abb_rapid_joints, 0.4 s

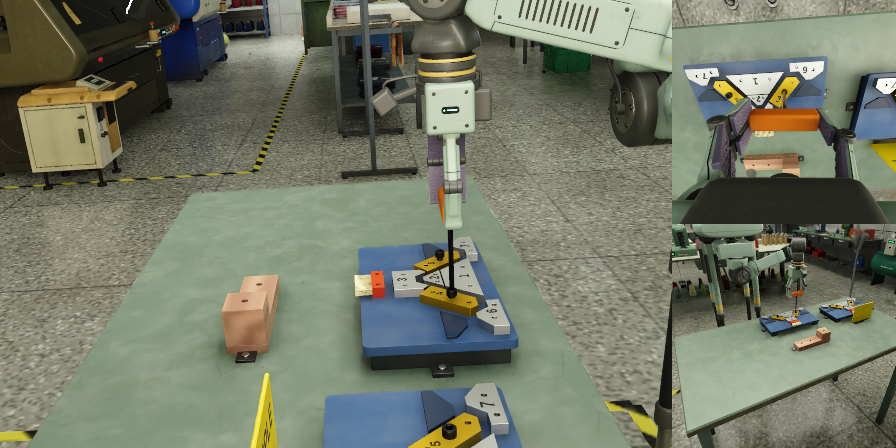R joints -96 103 67 117 -113 -104 156, 548 223 168, -1 -1 -100, 4 100 -1, 79. Torso joints 602. Base. Camera 632 1030 446, 6 -94 -34, -100 -4 -7
MoveAbsJ [-95.7,103.4,67.4,116.5,-113.2,-103.6,155.7], vmax, fine, tool0;
g_MoveTo 79.2;
Set_torso [602.4];
Set_base [0.0,0.0,0.0];

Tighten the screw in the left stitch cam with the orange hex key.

MoveAbsJ [-98.6,111.0,70.7,116.0,-117.9,-97.0,115.6], vmax, fine, tool0;
g_MoveTo 67.9;
Set_base [0.1,0.0,0.0];
